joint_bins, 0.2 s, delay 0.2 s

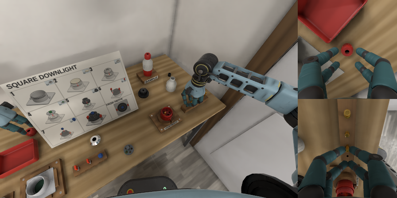R joints 65 55 -73 103 -104 90 21, 468 -246 823, -1 0 -100, -91 -42 1, 6, tips 19 -11 131, 19 11 132, -19 8 131, -19 -6 131. L joints 68 88 -80 92 -91 78 75, 406 517 824, 0 0 -100, 33 94 0, 35, tips 18 26 131, 19 -26 131, -19 -26 131, -19 26 131. Torso joints 631. Base. Head -6 53. Camera 127 -6 1324, 60 -6 -80, -10 -99 0

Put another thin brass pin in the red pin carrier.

136 128 133 132 135 140 131 0 128 133 126 128 121 124 128 121 124 128 135 124 128 128 128 128 128 128 128 80 128 128 128 128 128 128 128 128 128 128 128 128 128 128 128 128 128 128
